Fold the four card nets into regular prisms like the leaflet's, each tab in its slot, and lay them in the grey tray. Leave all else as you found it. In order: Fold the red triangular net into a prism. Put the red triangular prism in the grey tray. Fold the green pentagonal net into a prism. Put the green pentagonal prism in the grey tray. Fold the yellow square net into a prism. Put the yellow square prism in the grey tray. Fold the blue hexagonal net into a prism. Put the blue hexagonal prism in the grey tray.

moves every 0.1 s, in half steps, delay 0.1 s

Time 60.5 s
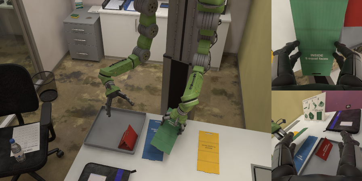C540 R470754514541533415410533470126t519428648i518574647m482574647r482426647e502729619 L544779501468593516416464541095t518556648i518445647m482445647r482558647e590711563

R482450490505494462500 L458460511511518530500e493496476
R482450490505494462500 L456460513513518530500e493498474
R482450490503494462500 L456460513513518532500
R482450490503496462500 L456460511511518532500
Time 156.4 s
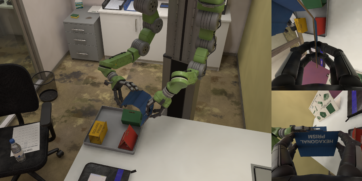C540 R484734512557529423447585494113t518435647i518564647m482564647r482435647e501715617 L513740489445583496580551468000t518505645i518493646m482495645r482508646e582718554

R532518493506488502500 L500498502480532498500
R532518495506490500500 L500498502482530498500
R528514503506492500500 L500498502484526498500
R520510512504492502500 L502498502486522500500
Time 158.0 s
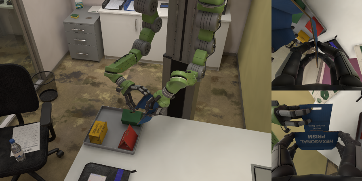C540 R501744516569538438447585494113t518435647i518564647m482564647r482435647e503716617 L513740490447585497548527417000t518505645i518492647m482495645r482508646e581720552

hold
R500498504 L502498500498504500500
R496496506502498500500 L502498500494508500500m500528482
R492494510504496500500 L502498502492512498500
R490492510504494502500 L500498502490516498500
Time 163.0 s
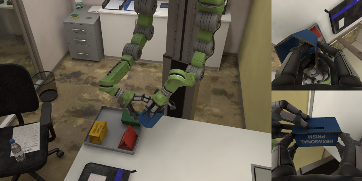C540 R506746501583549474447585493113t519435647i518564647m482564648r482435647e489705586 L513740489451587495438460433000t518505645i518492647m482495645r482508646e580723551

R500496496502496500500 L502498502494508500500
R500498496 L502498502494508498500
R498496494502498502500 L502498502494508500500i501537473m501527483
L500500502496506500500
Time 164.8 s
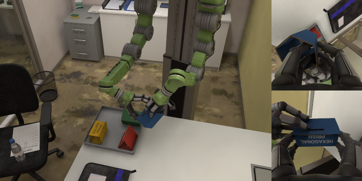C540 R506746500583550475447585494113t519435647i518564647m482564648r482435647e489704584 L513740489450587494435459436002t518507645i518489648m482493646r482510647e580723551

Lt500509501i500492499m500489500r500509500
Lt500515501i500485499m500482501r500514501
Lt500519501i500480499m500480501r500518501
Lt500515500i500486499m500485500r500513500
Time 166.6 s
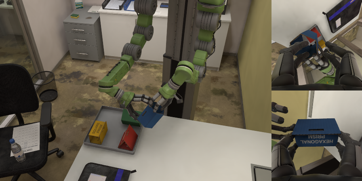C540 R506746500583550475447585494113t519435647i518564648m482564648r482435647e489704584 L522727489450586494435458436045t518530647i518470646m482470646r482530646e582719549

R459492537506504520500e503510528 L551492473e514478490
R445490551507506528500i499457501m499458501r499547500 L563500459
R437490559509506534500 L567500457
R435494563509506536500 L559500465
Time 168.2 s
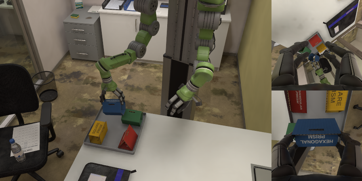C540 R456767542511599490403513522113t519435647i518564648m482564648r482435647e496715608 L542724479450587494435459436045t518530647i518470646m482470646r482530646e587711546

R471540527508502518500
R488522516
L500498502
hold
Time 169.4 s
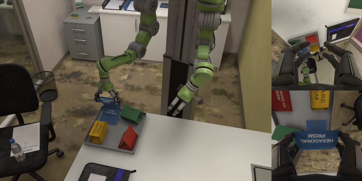C540 R447765545499600495403500525113t519435647i518564648m482564648r482435647e495714608 L541724479451587494468476408037t518526646i518474646m482474646r482525646e587708547

R498416490 L500496502550412507500t500495499i500508498m500508498r500492498
R498416490 L500498502550412507500t500505502i500493502m500493502r500508502
R500412490496502496500 L502500502550412505500i500494502
R504414492492502490500 L502498502548416505500m500493502
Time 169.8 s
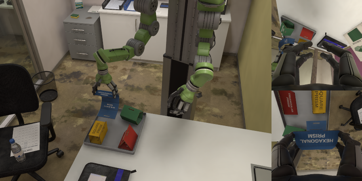C540 R447748542499600495403500525113t519435647i518564648m482564648r482435647e493706604 L541724479450587494529510405025t518521645i518481644m482481644r482519644e588704550

R508436496484502482500 L500498502540430505500
R510462502477504475500 L498498506530446505500t500501500
R512482506473504471500 L486500520518466502500
R512490506473504471500 L469500537510484502500
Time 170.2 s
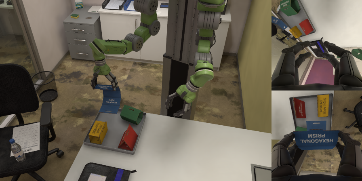C540 R448734540509598485404513526113t519435647i518564648m482564648r482435647e491698604 L541724479450587494569536437035t518525647i518474647m482475646r482526646e588701551

R512494508473504473500 L449502557506490502500
R512498508473504473500 L437502569504490502500
R512498508471504471500 L430504575506490502500
R512498506471504471500 L430504577506490504500
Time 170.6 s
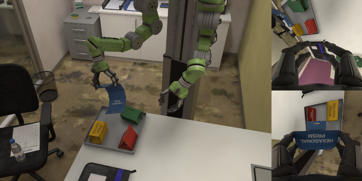C540 R451733540527590466410536524113t519435647i518564648m482564648r482435647e491699610 L532725489450586493575539447036t518526646i518474647m482474646r482526646e588702559

R514498506473504473500 L430504577506490504500
R514498506473504473500 L430504575506490504500
R516498506473504471500 L430504575508490504500
R514498506473504471500e504520516 L432504573508490504500e502500510
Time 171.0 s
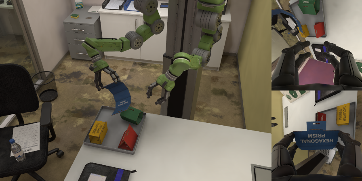C540 R454732541542575448420557517113t519435647i518564648m482564648r482435647e491700614 L517725504449586493578543455036t518526646i518474647m482474646r482526646e589704566

R514498506473504473500e500514508 L443502563506490504500e500510510
R514500506473504473500 L457502549504492504500
R516498504473506471500 L477498528
R516498504473506473500
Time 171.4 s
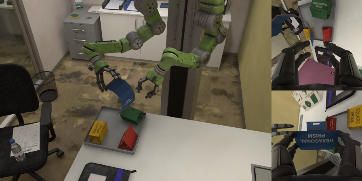C540 R457731542553554435433574506113t519435647i518564648m482564648r482435647e492703617 L504726516448585492581546463036t518526646i518474647m482474646r482526646e589705568

R514500504476504477500
R512500504482502484500
R508498502490500490500
R504498502496500496500
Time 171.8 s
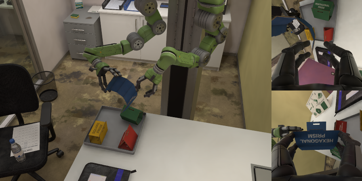C540 R459731542558533426446584495113t519435647i518564648m482564648r482435647e493705619 L503726518447585493580547463036t518526646i518474647m482474646r482526646e589705569

hold
hold
hold
L494500498496506500500t500495500i500505500m500505500r500496500
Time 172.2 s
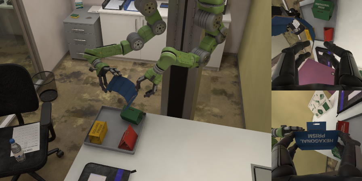C540 R459730542559531425448585494113t519435647i518564648m482564648r482435647e493706619 L503726517447585493580547463036t518526646i518474647m482474646r482526646e589705569

L484502494492514498500
L474504491488522496500i500505500
L468506489486524496500t500495500i500505500m500505500r500496500
Rt499524503i500458501r500548500 L468516491488520498500i500505500m500504500r500496500
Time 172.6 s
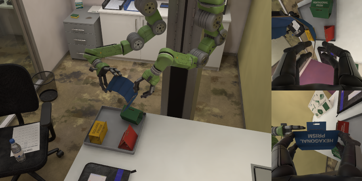C540 R460730542559531425448585494113t519435647i518564648m482564648r482435647e493706619 L499727516448585494576543452026t518521646i518479647m482479646r482522646e586706566

L472526493492512500500r500496500
L476534497t500499500i500501500m500501500r500500501
L480536500t500496499i500506498m500506498r500495499
L484530500t500499500i500501500m500501500r500499500
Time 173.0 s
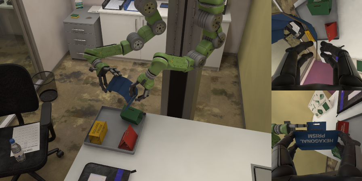C540 R459730542559531425448585494113t518435647i518564648m482564648r482435647e494706619 L493733514449586494573539444019t518518646i518483647m482482646r482519647e582707563

L488522500t500498499i500504499m500503499r500496499
L494512500t500501501i500498501m500498501r500500501
hold
hold
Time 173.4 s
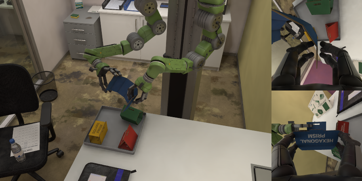C540 R459730542559531425448585494113t518435647i518564648m482564648r482435647e493706619 L491737514449586494573540444015t518516646i518485646m482484646r482517646e581709563

Lt500501500
Li500499500
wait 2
L500498500t500497500i500503500m500502500r500496500
L500498498500498502500t500495500i500505500m500504500r500494500
Lt500495500m500505500
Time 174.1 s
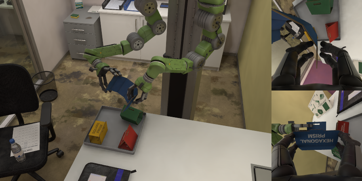C540 R459730542559531425448585494113t518435647i518564648m482564648r482435647e493706619 L490737514448585493573540444016t518516647i518484647m482484646r482516647e581709563

L502500500t500495500i500505500m500505500r500494499
Lt500495500i500505500m500505500r500494499
Lt500495500i500505500m500505500r500494500
Lt500495500i500505500m500505500r500495500
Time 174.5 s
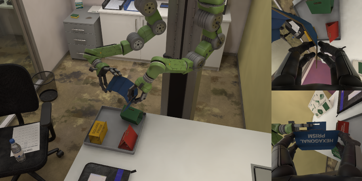C540 R459730542559531425448585494113t518435647i518564648m482564648r482435647e493706619 L490737514448585493573540445003t518509647i518490647m482490647r482509646e581709563

Lt500495500i500505500m500505500r500498500
Lt500495498i500507497m500507497r500493497
Lt500487492i500520489m500520489r500480489
Lt500478486i500531479m500530480r500469479
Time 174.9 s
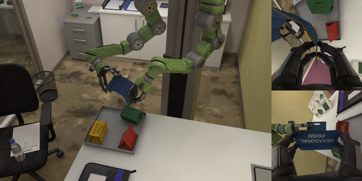C540 R459730542559531425447585494113t518435647i518564648m482564648r482436647e493705619 L490737514448585493573540445000t518507647i518492647m482492647r482507647e581709563

Lt500477485i500533477m500532478r500466477
Li500532478m500531479r500467478
R506502500502498502500 L502498500494506500500t500478487i500532479m500531480
R512506500504494502500 L502498500490516500500r500468479
R518510500506492502500 L502498502486524498500
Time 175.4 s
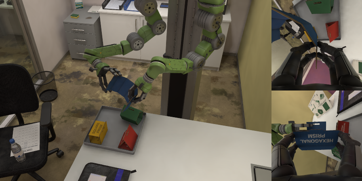C540 R460731542559531426447585494113t518435647i518564648m482564648r482435647e493705619 L490737514448585493572539443000t518506646i518493646m482494646r482506646e581709563

R522512500506490500500 L502498502482530498500
R524514499508490500500 L502498500480532498500
R524512497508490502500 L504498500480532498500
R524512497508488502500 L504498500478532498500
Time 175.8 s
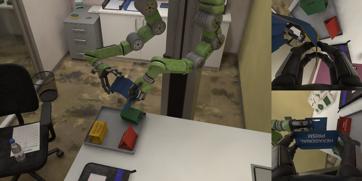C540 R464733542564534431448585494113t518435647i518564648m482564648r482435647e493705618 L490737514448585493560531426000t518506646i518493646m482494646r482506646e580710563

R524512497508488502500 L504498502478534498500
R522512494508490502500 L502498502480534498500
R522510492508490502500 L502496500480532498500
R522512492508490502500 L502496500480532498500
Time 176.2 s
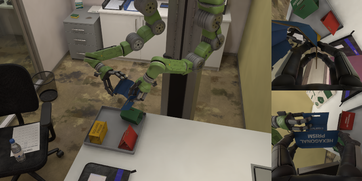C540 R468736541569538438448585493113t518435647i518564648m482564648r482435647e493705617 L490737514448585493541518410000t518506646i518493646m482494646r482506646e580711562

R522512492508488502500 L504498502480532498500
R522512490508490502500 L504498502480532498500
R520510488508490502500 L504498502480532498500
R520508488508490502500t501524502i499459500r499549499 L502498500480532498500
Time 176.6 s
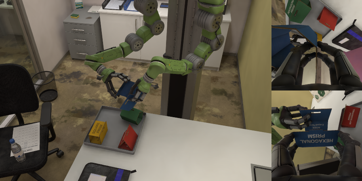C540 R473739539573541445447585493113t518434647i518564648m482564648r482435647e492704615 L490737514448585493520504402000t518506646i518493646m482494646r482506646e580712562

R520508488508490502500 L502498500480532498500
R518508488506490502500 L502498500480532498500
R518508488506490502500 L502498502480532498500
R518508486506490500500 L502498502480532498500
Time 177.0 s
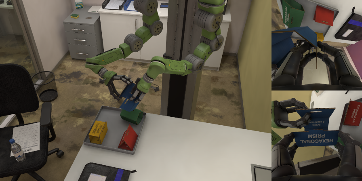C540 R477741537576544453447585493113t518435647i518564648m482564648r482435647e490704612 L490737514448585493497489401000t518506646i518493646m482494646r482506646e580713562

R518508486508490500500 L504498502480532498500
R516506484508490502500 L504498502480532498500
R516506484508490502500 L502498500480532498500
R514506484506492502500 L502496500480532498500
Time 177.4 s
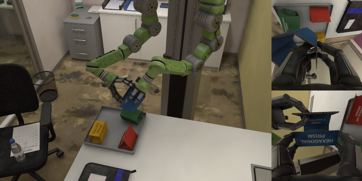C540 R480742534579546460447585493113t518434647i518563648m482564648r482435647e489703608 L490737514448585492475476406000t518506646i518493646m482494646r482506646e580714562

R512504484506492502500 L502496500482530498500
R510504488506492500500 L502498502486524500500
R506502490504494500500 L504498502490518500500
R504500492504496500500t501524503i499460501m499458501r499549500 L504498502492514500500
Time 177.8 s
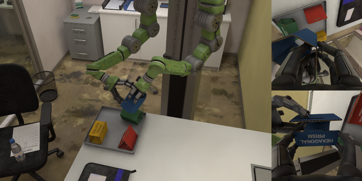C540 R482744531581548467447585493113t518434647i518563648m482564648r482435647e487702604 L490737514448585493456466417000t518506646i518493646m482494646r482506646e579714562

R504500492504496502500 L502496500492512500500
R504500492504496502500 L502496500492512500500
R504500492 L502496500492514500500
R504500494502496500500i499460501m499458501r499550500 L504496502492512500500
